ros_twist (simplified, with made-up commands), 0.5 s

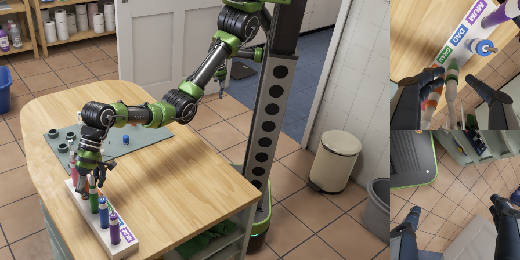R 183 -221 759, 37 0 -93, 93 0 37, 126, tips 0 -75 146, 12 74 147, -12 74 147. L 461 790 961, 1 1 -100, 23 97 1, 39, tips 0 28 146, 12 -28 147, -12 -28 146. Base. Camera 103 1579 1806, 6 -80 -59, -99 -12 6

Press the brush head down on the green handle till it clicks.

right_twist: {linear: {x: 0.002, y: 0.003, z: 0.000}, angular: {x: 0.00, y: 0.00, z: 0.00}}
right_gripper: {position: 0.126}
right_thumb: {thumb_x: 0.000, thumb_y: 0.000, thumb_z: 0.000}
right_index: {index_x: 0.000, index_y: 0.000, index_z: 0.000}
right_middle: {middle_x: 0.000, middle_y: 0.000, middle_z: 0.000}
left_twist: {linear: {x: 0.003, y: 0.003, z: 0.095}, angular: {x: 0.00, y: 0.00, z: 0.00}}
left_gripper: {position: 0.032}
left_thumb: {thumb_x: 0.000, thumb_y: -0.007, thumb_z: 0.000}
left_index: {index_x: 0.000, index_y: 0.006, index_z: 0.000}
left_middle: {middle_x: 0.000, middle_y: 0.006, middle_z: 0.000}
cmd_vel: {linear: {x: 0.000, y: 0.000}, angular: {z: 0.000}}
